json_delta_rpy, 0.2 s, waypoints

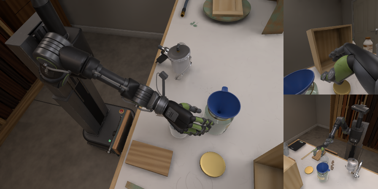R 690 -207 1122, 77 37 -52, 57 -77 29, 51, tips 16 17 114, 25 84 113, 7 84 115, -11 82 112, -28 81 98. Camera 635 -498 1678, -25 50 -83, 95 29 -12

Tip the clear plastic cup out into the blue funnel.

{"arm": {"position": {"x": -50.1, "y": -2.3, "z": -24.2}, "rotation": {"roll": 6.4, "pitch": -1.5, "yaw": -0.2}, "grip": 0.99, "thumb": {"thumb_x": 0.0, "thumb_y": -18.9, "thumb_z": -1.0}, "index": {"index_x": 0.0, "index_y": 15.6, "index_z": -4.0}, "middle": {"middle_x": 0.0, "middle_y": 18.5, "middle_z": -0.8}, "ring": {"ring_x": 0.0, "ring_y": 18.1, "ring_z": -2.0}, "little": {"little_x": -1.5, "little_y": 15.8, "little_z": -6.5}}}
